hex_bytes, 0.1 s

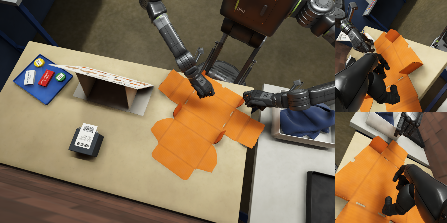R 153 915 413, 0 100 -1, 82 0 -58, 27, tips 17 17 106, 17 76 108, 6 43 74, -10 40 66, -21 39 60. L 384 896 337, -11 99 -8, 82 4 -57, 27, tips 16 -18 106, 16 -76 108, 6 -43 74, -10 -40 66, -22 -39 59. Base. Camera 1818, -2 95 32, 100 2 0

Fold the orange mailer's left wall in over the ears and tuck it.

8048B289380080B7F8B748008008008008008008008008008008008008008008008817797D37DE7CA803B88800800800800800800800800800800800800800800800800800800
